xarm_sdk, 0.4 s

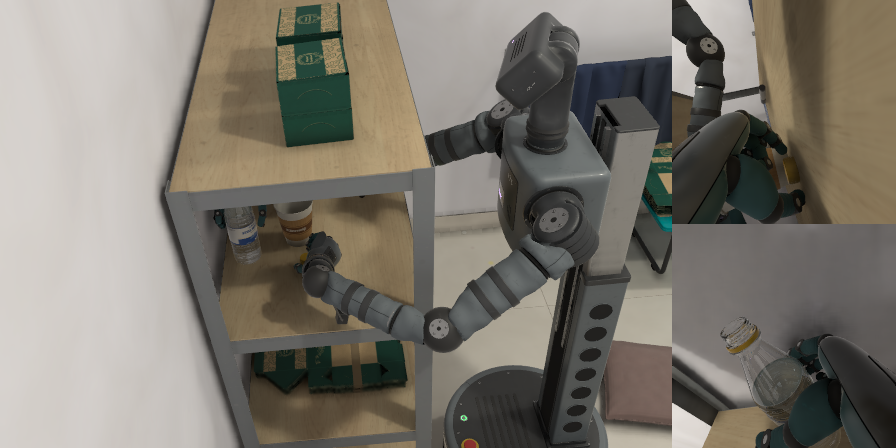R 676 -98 114, 17 88 -44, 98 -19 0, 80, tips 15 -1 125, 21 94 125, 4 94 125, -12 95 122, -27 92 108. L 537 -63 12, 57 -63 -53, 72 69 -4, 28, tips 15 -17 124, 15 -77 125, 6 -44 75, -10 -40 67, -21 -39 60. Camera 439 1040 1030, 2 -77 -64, -100 5 -8
right.set_servo_cartesian([675.9, -98.2, 113.6, 179.9, -64.1, 79.3])
right.set_gripper_position(708)
right.move_thumb(14.8, -1.0, 124.5)
right.move_index(21.0, 93.9, 125.2)
right.move_middle(4.1, 94.1, 125.3)
right.move_ring(-12.4, 95.0, 121.7)
right.move_little(-27.2, 92.4, 108.0)
left.set_servo_cartesian([536.7, -63.4, 12.2, -175.9, 57.8, 137.2])
left.set_gripper_position(251)
left.move_thumb(15.0, -16.9, 124.1)
left.move_index(15.4, -77.0, 125.1)
left.move_middle(6.1, -43.5, 74.7)
left.move_ring(-9.8, -40.2, 66.6)
left.move_little(-21.5, -39.0, 60.1)

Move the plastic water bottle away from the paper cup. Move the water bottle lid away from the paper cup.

right.set_servo_cartesian([676.9, -99.1, 113.8, 179.9, -64.1, 79.3])
right.set_gripper_position(609)
right.move_thumb(14.9, 3.9, 124.6)
right.move_index(21.0, 86.3, 125.3)
right.move_middle(4.1, 87.7, 125.3)
right.move_ring(-12.4, 88.6, 121.7)
right.move_little(-27.2, 86.4, 109.0)
left.set_servo_cartesian([536.4, -63.2, 11.2, -175.9, 57.7, 137.1])
left.set_gripper_position(181)
left.move_thumb(15.0, -21.9, 124.1)
left.move_index(14.4, -72.1, 125.1)
left.move_middle(6.1, -43.5, 74.8)
left.move_ring(-9.9, -41.0, 66.1)
left.move_little(-21.2, -39.1, 60.2)
